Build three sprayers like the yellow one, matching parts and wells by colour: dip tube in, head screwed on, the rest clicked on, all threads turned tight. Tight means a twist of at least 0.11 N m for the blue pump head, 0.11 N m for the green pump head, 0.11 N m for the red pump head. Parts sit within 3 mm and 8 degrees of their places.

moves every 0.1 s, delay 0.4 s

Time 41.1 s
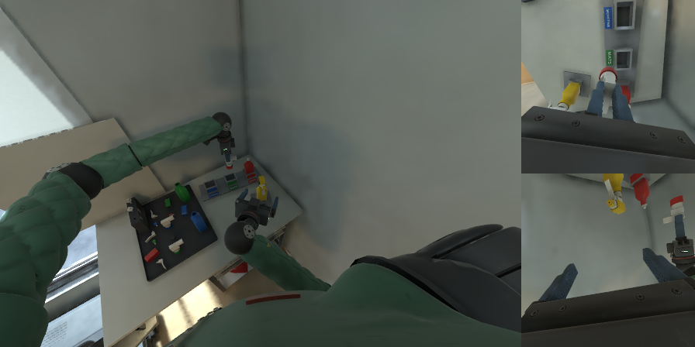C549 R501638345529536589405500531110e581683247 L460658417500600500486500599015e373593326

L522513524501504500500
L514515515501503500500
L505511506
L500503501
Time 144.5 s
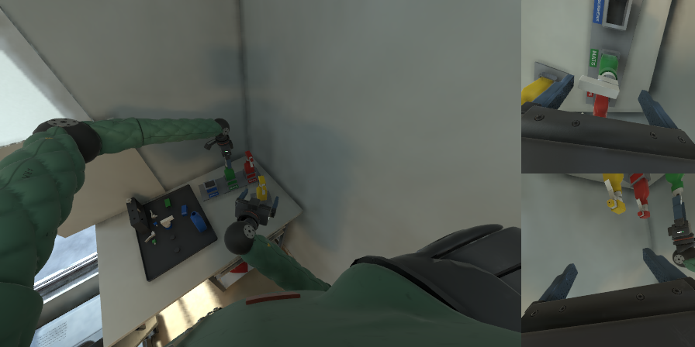C549 R501637345529536589405500531110e580683246 L453673427500600500455500589108e379567336

L500498499500447500460e505503502
L500498499500466500460
L500498499500490500467
L500499498500519500500
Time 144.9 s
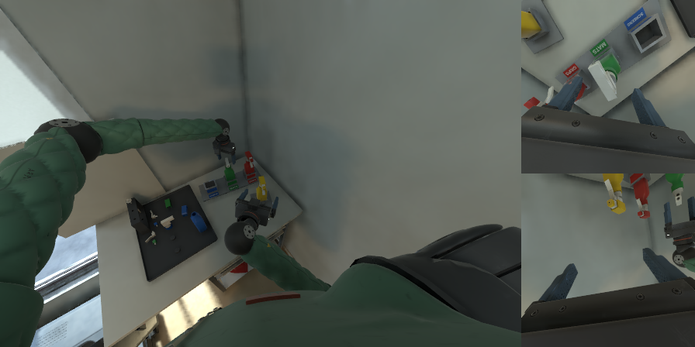C549 R501638345529536589405500531110e581683246 L453673427500600500405500532072e380567337

L500499499500542500500e505506501
L500499499500554500500
L500499499500557500500e505505501
L500499499500556500500
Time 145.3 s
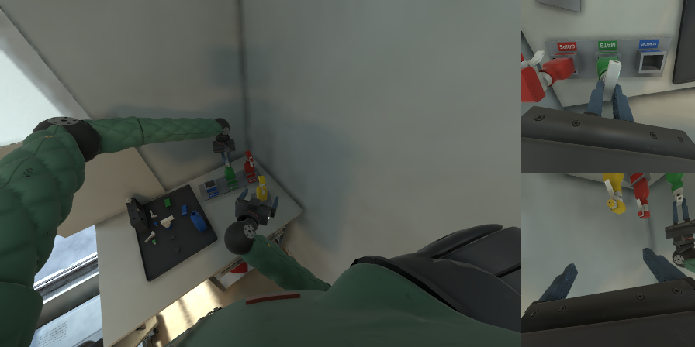C549 R501637345529536589405500531110e580683246 L453672427500600500401500484015e380566337

L500499499500556500500e505504501
L500499499500555500500
L500499498501556500500e505504503
L500499498501556500500
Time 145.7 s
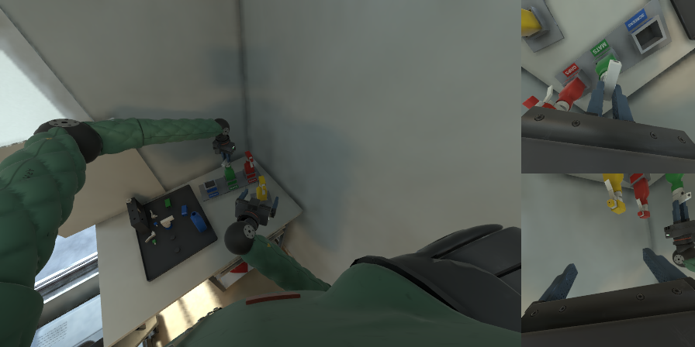C549 R501638345529536589405500531110e580683246 L453673427500600500412500548015e379567337

L500499499501555500500e505504502
L500499499500556500500
L500499499500555500500e506505502
L500499499501556500500
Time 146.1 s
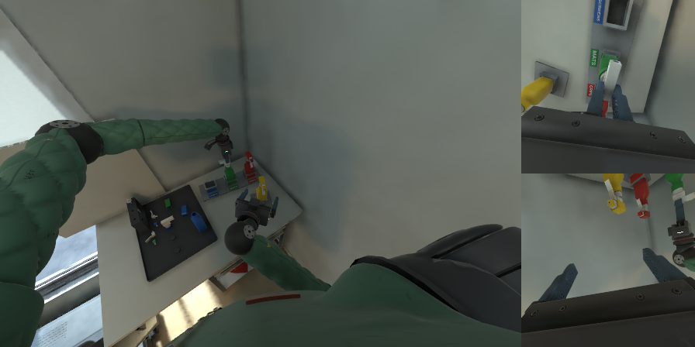C549 R501638345529536589405500531110e580683246 L453673427500600500472500596015e379568337

L500499499501556500500e505505502
L500499499501556500500
L500499499500553500537e506504502
L500499499500534500500
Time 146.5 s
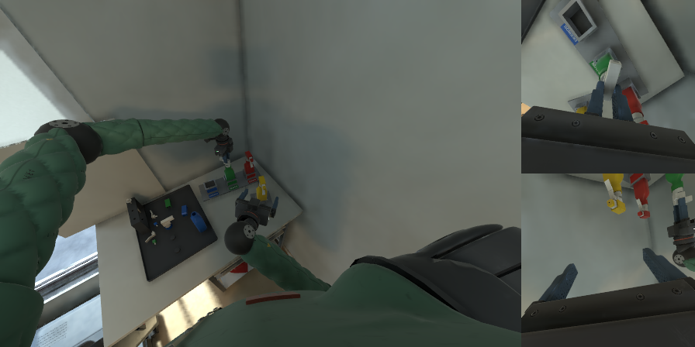C549 R501638345529536589405500531110e580683246 L453673427500600500548500588015e379568336

hold
L500498498501502500500
hold
hold
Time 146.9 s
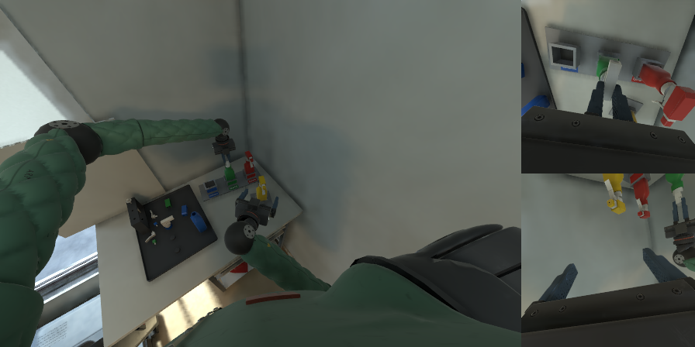C549 R501638345529536589405500531110e580683246 L453673427500600500596500529015e379568336

L500498499500496500540
L500498499500478500540
L501499499500458500535e507505503
L500499499500447500500
